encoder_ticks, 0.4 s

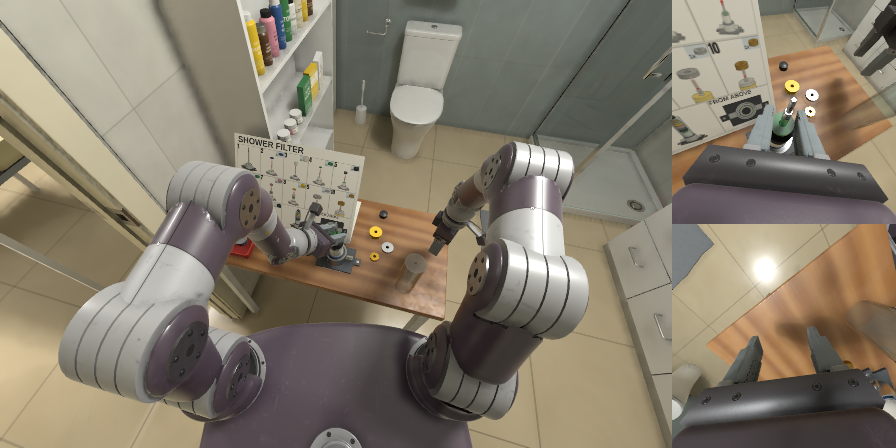R joints 19 26 46 79 0 29 -69, 432 -320 91, 0 0 -100, -77 64 0, 64. L joints -14 3 69 97 141 44 8, 427 -2 154, 54 -58 -61, -73 -68 0, 31. Torso joints 734. Base. Head 0 56. Camera 13 -1 818, 56 0 -83, 0 -100 0
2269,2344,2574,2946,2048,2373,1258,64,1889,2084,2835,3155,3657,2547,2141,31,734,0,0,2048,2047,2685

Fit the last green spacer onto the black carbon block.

2270,2344,2574,2946,2048,2373,1258,64,1889,2114,2855,3127,3673,2564,2120,0,734,0,0,2048,2048,2684
